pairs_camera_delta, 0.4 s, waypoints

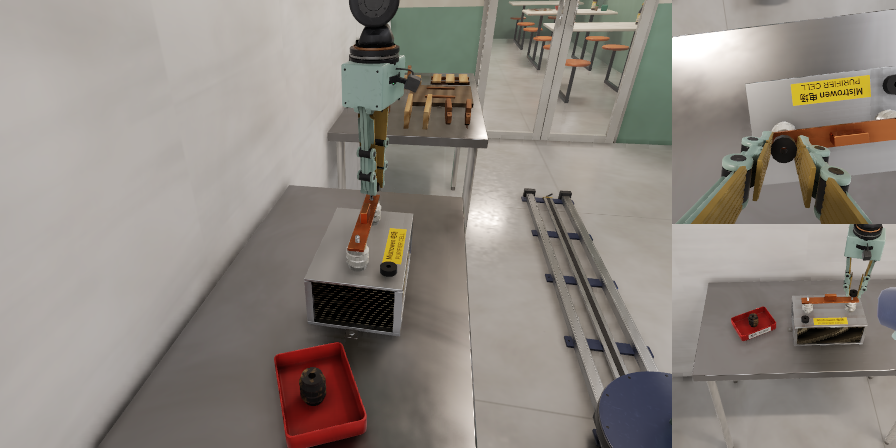R 77 -93 914, 3 86 51, -46 46 -76, 30. Camera 599, -3 -86 -51

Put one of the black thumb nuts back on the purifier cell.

position x=-1 y=+9 z=+5 rotation rx=+0.0 ry=+0.0 rz=-0.1 grip=-11
